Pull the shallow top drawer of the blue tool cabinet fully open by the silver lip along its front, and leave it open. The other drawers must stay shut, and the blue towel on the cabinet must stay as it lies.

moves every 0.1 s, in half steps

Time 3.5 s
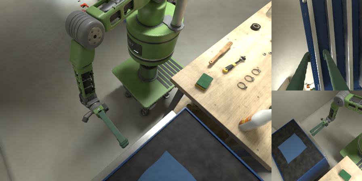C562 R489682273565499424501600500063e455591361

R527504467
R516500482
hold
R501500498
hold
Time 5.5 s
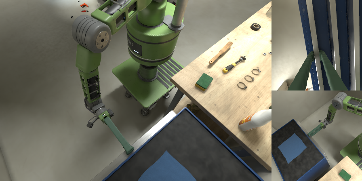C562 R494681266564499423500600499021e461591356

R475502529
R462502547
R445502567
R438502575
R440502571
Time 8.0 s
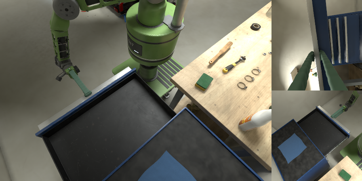C562 R435681338565499424501600499021e421596413

R489502510503502502515
hold
hold
hold
hold
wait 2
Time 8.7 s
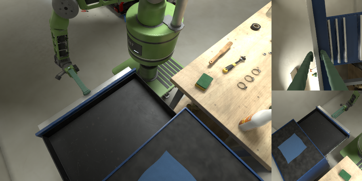C562 R433682339564500423500600500036e421595414

hold
R494500506500500500528
R483500520
R470500538
R454500556
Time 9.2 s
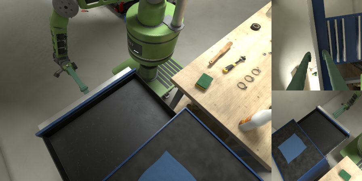C562 R428682345564500423500600500061e420596417

R449500560
R456498553
R470500538
R487502518
hold
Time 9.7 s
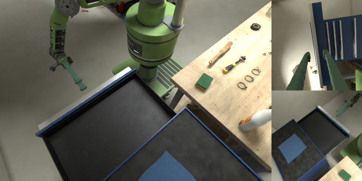C562 R420682355564500423500600500064e419601426

hold
R500498500
hold
hold
R500498500
hold
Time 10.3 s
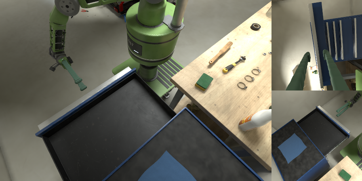C562 R420681355564500423500600500064e419600426

hold
hold
hold
hold
hold
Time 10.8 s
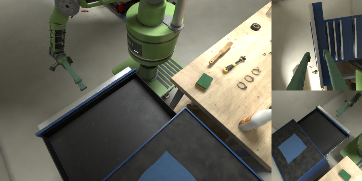C562 R420681355564500423500600500064e419600426

hold
hold
hold
hold
hold
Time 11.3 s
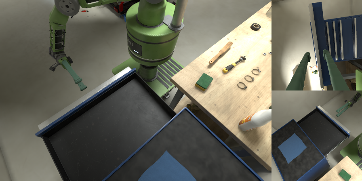C562 R420681355564500423500600500064e419600426

done
